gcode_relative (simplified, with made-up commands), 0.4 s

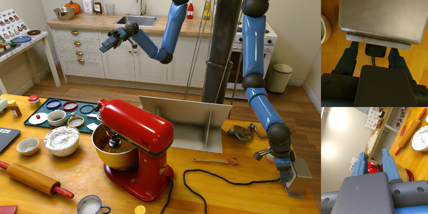R 622 -260 433, 98 16 -14, -1 -63 -78, 30. L 458 614 66, -17 30 -94, 87 50 0, 60. Base. Camera 1234 591 837, -62 -51 -60, -64 77 1

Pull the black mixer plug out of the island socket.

T2 G91 G1 X0.1 Y-0.2 Z0.2 A0.0 B0.0 C0.0 S20.0
